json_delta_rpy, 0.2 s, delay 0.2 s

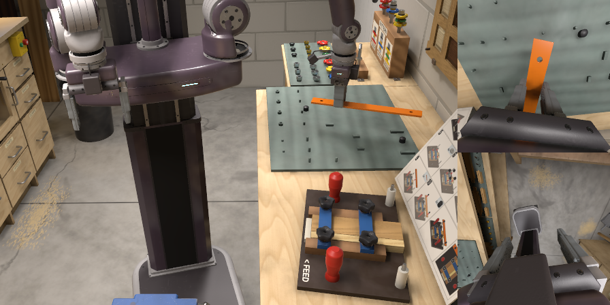R 320 -138 1162, 0 0 -100, 0 -100 0, 94. L 44 531 973, -1 1 -100, -84 55 1, 31. Base. Camera 1235 -43 1630, -83 16 -54, 21 98 -4

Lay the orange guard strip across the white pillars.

{"left": {"position": {"x": 41.3, "y": -12.2, "z": 5.2}, "rotation": {"roll": 0.0, "pitch": 0.1, "yaw": -15.0}, "grip": 0.22}}
